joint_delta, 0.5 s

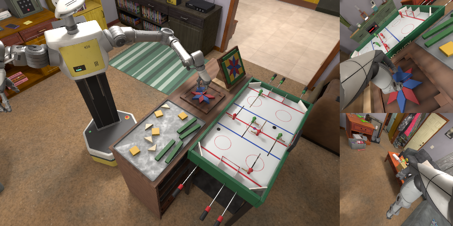R joints 90 115 -55 134 -85 89 -113, 375 -367 437, -1 0 -100, 91 -42 0, 104, tips 9 -10 133, 25 112 135, 7 113 135, -11 113 131. L joints -16 72 12 105 61 -63 27, 458 674 116, -12 -4 -99, -95 -30 13, 18, tips 15 -26 134, 17 -73 135, 7 -48 70, -11 -46 62. Torso joints 746. Base. Camera 1293 -21 1129, -56 30 -77, 46 89 0

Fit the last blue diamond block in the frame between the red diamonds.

R500500500500499500500500 L510460505331557638287485t500492498i501508498m500501500r500501500 B500500500
